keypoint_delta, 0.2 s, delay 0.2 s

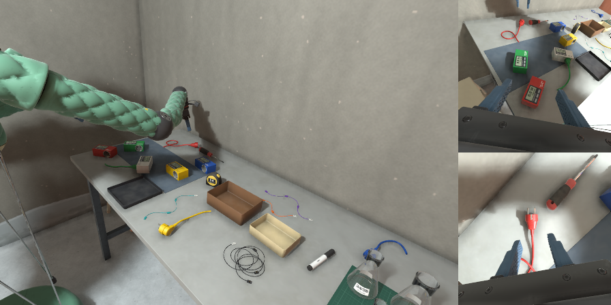R -206 538 1420, 25 97 1, 23 -5 -97, 46. L -740 464 1274, 81 59 2, 4 -2 -100, 79. Base. Camera 674, 3 44 90, 100 -7 0

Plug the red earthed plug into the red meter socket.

R492540512545485504522491501 L517528500491506492501503492
